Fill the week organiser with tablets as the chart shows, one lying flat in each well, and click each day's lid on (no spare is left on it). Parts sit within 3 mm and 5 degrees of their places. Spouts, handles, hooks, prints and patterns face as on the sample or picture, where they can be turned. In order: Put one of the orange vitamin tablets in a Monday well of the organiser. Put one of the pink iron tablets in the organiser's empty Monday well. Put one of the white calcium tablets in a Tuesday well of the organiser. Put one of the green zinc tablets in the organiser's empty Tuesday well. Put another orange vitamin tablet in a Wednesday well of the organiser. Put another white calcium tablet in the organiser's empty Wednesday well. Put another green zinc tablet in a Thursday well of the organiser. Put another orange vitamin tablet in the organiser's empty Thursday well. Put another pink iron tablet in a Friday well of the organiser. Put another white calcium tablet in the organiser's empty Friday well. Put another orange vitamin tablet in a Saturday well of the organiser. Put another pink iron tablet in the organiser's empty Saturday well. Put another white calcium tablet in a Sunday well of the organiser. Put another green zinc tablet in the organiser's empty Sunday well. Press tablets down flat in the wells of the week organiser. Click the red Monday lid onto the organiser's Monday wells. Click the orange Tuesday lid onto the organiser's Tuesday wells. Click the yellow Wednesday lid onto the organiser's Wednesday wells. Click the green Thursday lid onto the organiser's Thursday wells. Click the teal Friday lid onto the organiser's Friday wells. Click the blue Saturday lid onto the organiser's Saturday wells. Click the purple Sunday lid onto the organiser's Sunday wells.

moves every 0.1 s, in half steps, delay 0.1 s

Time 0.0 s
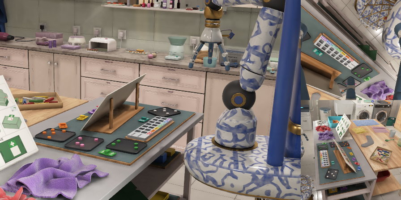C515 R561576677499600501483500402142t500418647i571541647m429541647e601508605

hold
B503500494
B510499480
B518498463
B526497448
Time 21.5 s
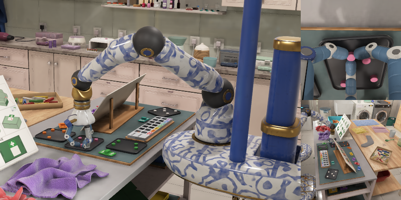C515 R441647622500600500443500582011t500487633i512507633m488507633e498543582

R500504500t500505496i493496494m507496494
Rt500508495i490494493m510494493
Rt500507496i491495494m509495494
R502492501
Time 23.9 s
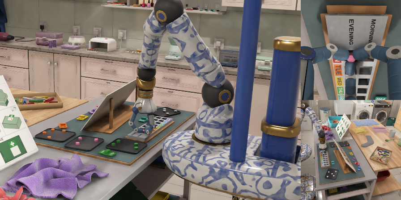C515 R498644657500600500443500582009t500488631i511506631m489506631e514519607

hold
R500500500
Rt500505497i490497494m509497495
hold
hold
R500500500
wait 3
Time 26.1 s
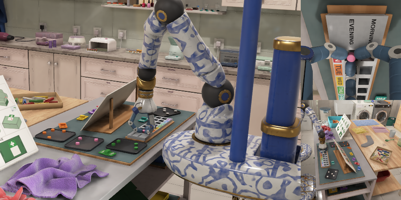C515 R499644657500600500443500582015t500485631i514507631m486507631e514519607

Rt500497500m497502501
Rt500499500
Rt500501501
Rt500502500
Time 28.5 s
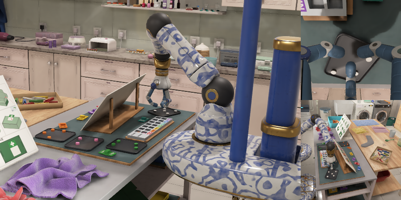C515 R518637730501600499443501582023t500481632i517510632m483510633e509539658

R521504576
R516510560
R508516536
R502518514
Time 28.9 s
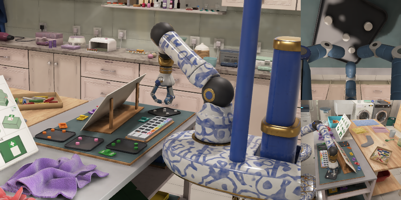C515 R522638745500600499444501583023t500481632i517510632m483510633e514548671

R499512502
hold
hold
hold
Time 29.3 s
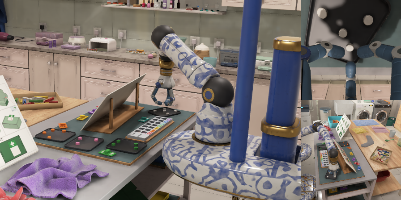C515 R523641748500600499444500583023t500481632i517510632m483510633e514550673

hold
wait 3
R501512498
R502522496
R501528498
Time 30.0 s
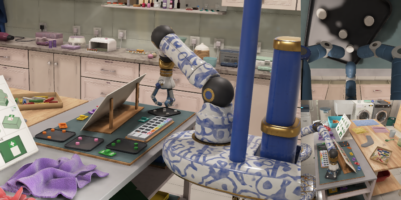C515 R523642748500600500444500583023t500481632i517510632m483510633e514550673

R500526500
R500520500
R500512500
R500506500
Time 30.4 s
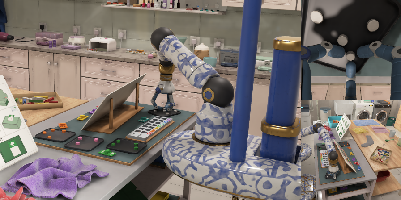C515 R523647748500600500444500583023t500481632i517510632m483510633e514552674

hold
hold
Rt500505501i496498501m504498501
hold
Ri496498500
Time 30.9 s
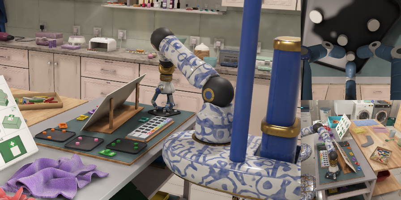C515 R523647748500600500444500583019t500483633i515509633m485509632e513552674

Rt500504500i496497500m504498500
Rt500504500i496497500m504498500
Rt500499500i500500501m502499500
Rt500501498i497498497m503498497
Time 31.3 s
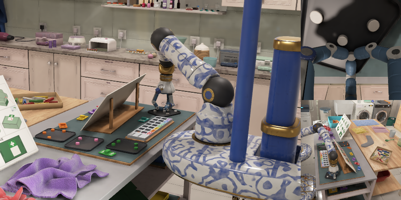C515 R523647748500600500444500583011t500487633i512507633m488507633e513552674

Rt500505496i493496494m507496494
Rt500508495i490494492m510494493
Rt500507496m509495494
R500492500i491495494
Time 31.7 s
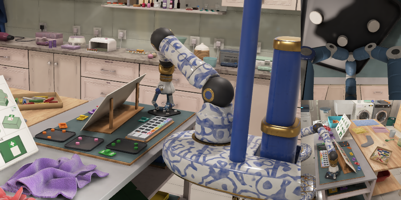C515 R523648748500600500444500583009t500487631i511506631m489506631e513553674

R498474499
R493458483
R484448453e483454451
R474458424e473444430
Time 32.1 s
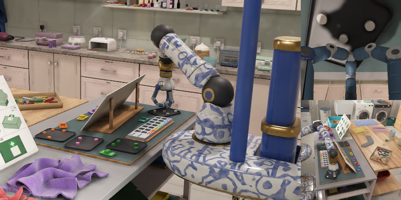C515 R522641745500600500444500583009t500487631i511506631m489506631e513549672

R468476405e473444421
R466490397e478448417
R463496393e482454417
R463498393e487456417
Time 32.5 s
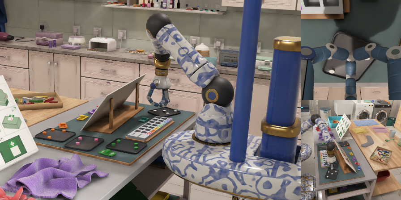C515 R515637725500600501444499583009t500488631i511506631m489506631e508538656

R463500393e493460418
R463500393e499464419
R465500394e504468419
R465500394
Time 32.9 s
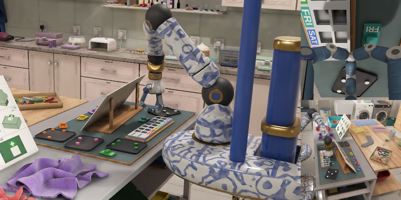C515 R508637705500600501444499583009t500487631i511506631m489506631e507528638

R465502394
R466504397
R466506401e513484430
R470514415498498499500
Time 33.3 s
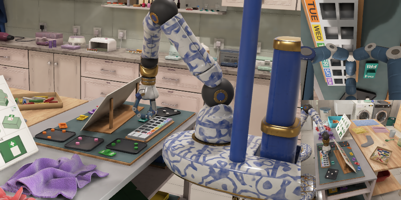C515 R501637683500600501444499583009t500488631i511506631m489506631e510522621

R477528436
R486534461
R496532482
R500520496
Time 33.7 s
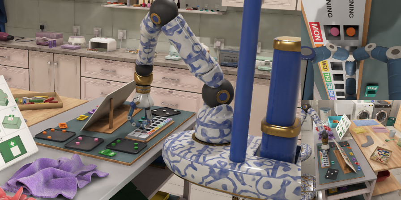C515 R496643668500600500443500582009t500487631i511506631m489506631e510522613

R500508500
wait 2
R500500504
R500496504
R500500504
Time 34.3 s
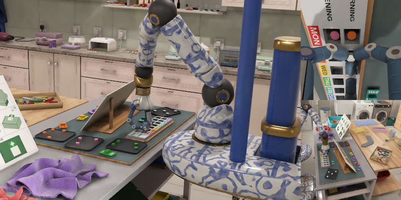C515 R496644668500600500443500582009t500488631i511506631m489506631e509523614

R499506502
hold
hold
R500500500
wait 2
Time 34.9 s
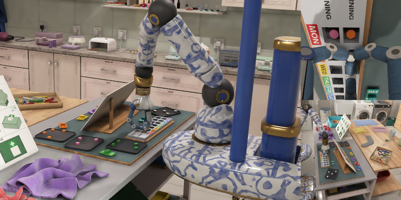C515 R496644668500600500443500582009t500488631i511506631m489506631e509523614

hold
R500500500
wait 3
Ri492495495m508495495
Rt500503499i496498498m504497498
Rt500499500i499500500m501500500
Ri501500500m499500500
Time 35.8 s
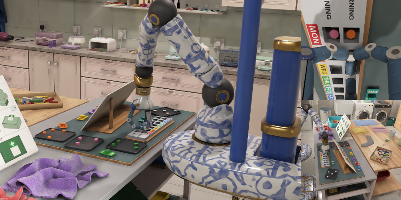C515 R496644668500600500443500582009t500487631i511506631m489506631e509523614

Rt500498500i501501500m499501500
Rt500498500i502501500m498501500
Rt500497500i503502500m497502500
Rt500496500i504502500m496503500
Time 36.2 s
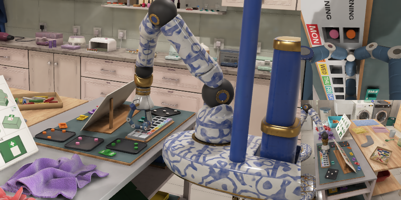C515 R496644668500600500443500582013t500485632i513507631m487507631e509523614

Rt500496500i504502500m496503500
Ri503502500
Rt500498500m498501500
hold
Rt500500499
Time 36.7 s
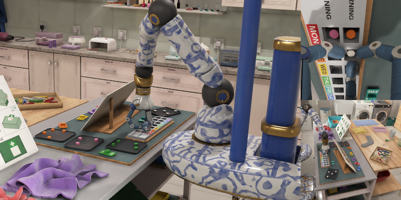C515 R496644668500600500443500582023t500480631i517510631m484510631e509523614

Rt500501500
hold
R500490500m500500501
R500476496500502500500t500501500i499500500m500499501
R497468471500504500500t500500501i499500501
R490468436500504500500t500499501i500500501m500500501
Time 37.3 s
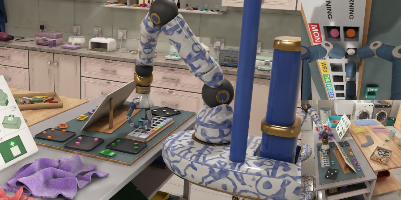C515 R496643668500600500443500582023t500481631i517510631m483510631e511521613

R488476410501506498500e546478434
R485488398499506497500e543486430
R484496395498506499500e540492435
R487500399500506500500
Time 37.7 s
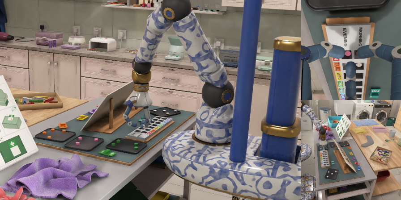C515 R494637654500600501446499584023t500481632i517510632m483510632e520517600

R490504410500506500500
R490508427498504499500
R493514453498502499500
R496520478
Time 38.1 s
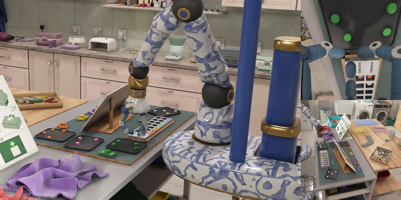C515 R491638632500600501450499587023t500481632i517510632m483510632e527516589

R499516493
hold
hold
R500500500500496500500
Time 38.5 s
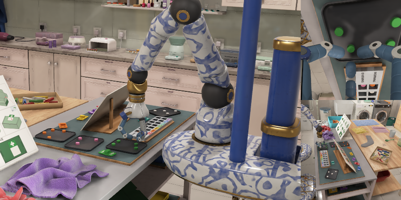C515 R490641629500600500451500587023t500481632i517510632m483510632e526517588

R499504502500474500500
R501506503499450502500
R503508504499438502500
R502508501499436502500e497494523
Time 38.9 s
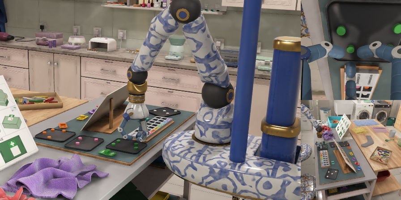C515 R490641629500600500435500576023t500481632i517510632m483510632e526516591

R500510500500436500500e494496520
R500510500500436500500e495496522
R499508502500436500500e496496525
R502508501500436500500e497498523
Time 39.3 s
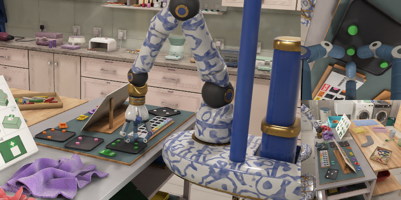C515 R490644629500600500408500538023t500481632i517510632m483510632e525515596

R500512500499442502500e494500520
R500514500497452501500
R499512502500472500500
R500510500
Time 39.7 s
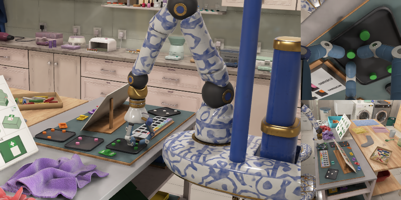C515 R490646629500600500400500500023t500481632i517510632m483510632e524515600

R500506500
hold
Rt500499501m499500501
Ri501500501
Rt500502501i498499501m501499501
Rt500505501i496498501m503498501
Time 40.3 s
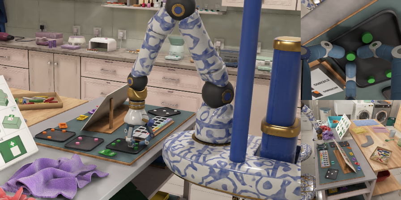C515 R490647629500600500400500492023t500480632i517510632m483510632e523516601

hold
Rt500504500i496498500m504498500
Rt500504500i496498500m504498500
Rt500504500i496498500m504498500
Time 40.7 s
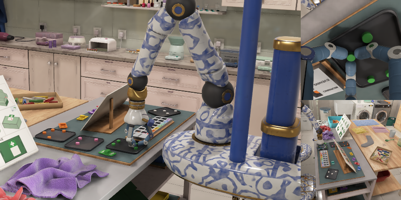C515 R490647629500600500400500492013t500486632i513507632m487507632e523515601

Rt500500499i499499499m501499499
Rt500502497i495497496m505497496
Rt500505495i491495493m509495493
Rt500507496i490495493
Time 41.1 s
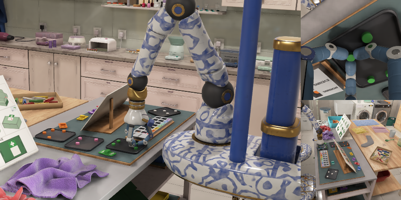C515 R490647629500600500400500492010t500487631i511506631m488506631e523516601

R502498501i491495494
R502482501500504500500t500506497
R503462506500512500500
R512452533500534500500
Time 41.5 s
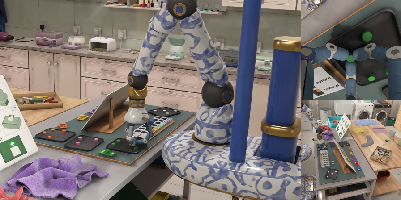C515 R490645630500600500400500494009t500488631i511506631m489507631e524515601

R521454565500558500500
R527470588501572498500
R530486599501576498500e472510515
R531500601501576498500e451520517
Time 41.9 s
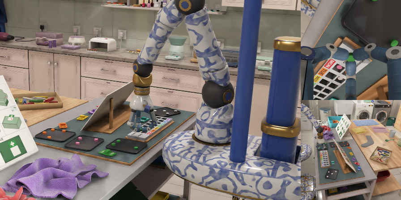C515 R495637644500600500407500536009t500488631i511506631m489507631e530512604

R531510597501572498500e442524526
R527522579501564498500e439530531
R517532558502552501500e443532531
R509534531502530501500
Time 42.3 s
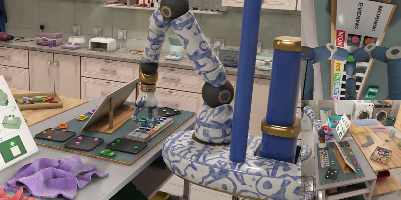C515 R501640663500600499436501577009t500488631i511506631m489507631e518517609

R503528511
R500516500500502500500
hold
hold
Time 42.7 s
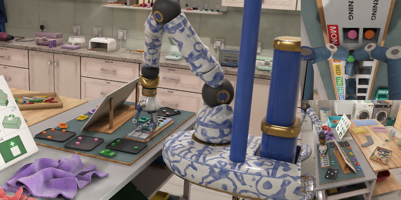C515 R502644665500600500444500583009t500488631i511506631m489507630e512520613

R500500500500500500500
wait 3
R500500500500500500500
hold
hold
Rm508494495
Rt500505497i492496495
Rt500502499i496498498m504497498
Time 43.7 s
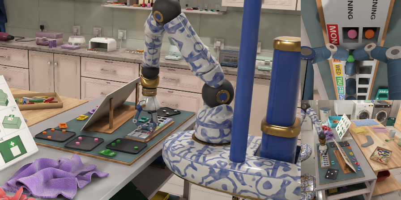C515 R502644666500600500444500583009t500488631i511506631m489507631e512520613

Rt500500499i499500500m501500500
Rt500499500i501500500m499501500
Rt500499500i501501500m498501500
Rt500498500i502501500m498501500
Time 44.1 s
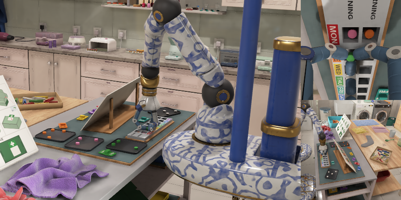C515 R502644665500600500444500583011t500486631i511506631m488507631e512520613

Rt500497500i503502500m497502500
Rt500496500i504502500m496502500
Rt500496500i504502500m496502500
Rt500497500i503502500m497502500
